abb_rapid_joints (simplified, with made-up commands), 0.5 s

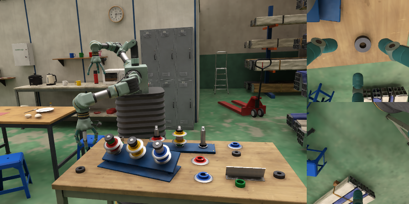R joints -28 133 56 111 -85 111 107, 373 -256 463, 0 0 -100, 0 100 0, 142, tips 0 -82 147, 71 41 147, -71 41 147. L joints 54 94 -67 77 -113 93 53, 303 692 160, 0 0 -100, -14 99 0, 66, tips 0 41 147, 35 -20 146, -36 -20 147. Torso joints 440. Base. Camera 0 1938 647, -5 -98 -21, -100 6 -5
T_ROB_R: MoveAbsJ [-28.5,133.4,56.1,111.5,-85.1,111.3,106.7], v10, fine, tool0;
T_ROB_R: g_MoveTo 142.1;
T_ROB_R: Set_thumb [0.0,-81.8,146.7];
T_ROB_R: Set_index [70.7,40.8,146.7];
T_ROB_R: Set_middle [-70.7,40.8,146.7];
T_ROB_L: MoveAbsJ [53.6,94.0,-66.5,77.2,-112.7,93.4,53.3], v10, fine, tool0;
T_ROB_L: g_MoveTo 65.8;
T_ROB_L: Set_thumb [0.0,41.0,146.8];
T_ROB_L: Set_index [35.3,-20.4,146.5];
T_ROB_L: Set_middle [-35.5,-20.4,146.6];
Set_torso [439.8];
Set_base [0.0,0.0,0.0];

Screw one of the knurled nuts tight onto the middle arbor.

T_ROB_R: MoveAbsJ [-28.4,133.3,56.1,111.6,-85.1,111.4,106.8], v10, fine, tool0;
T_ROB_L: MoveAbsJ [47.5,79.8,-69.4,63.0,-109.3,80.0,56.5], v300, fine, tool0;
T_ROB_L: g_MoveTo 65.6;
T_ROB_L: Set_thumb [0.0,40.5,146.9];
T_ROB_L: Set_index [35.0,-20.0,146.6];
T_ROB_L: Set_middle [-35.1,-20.1,146.7];
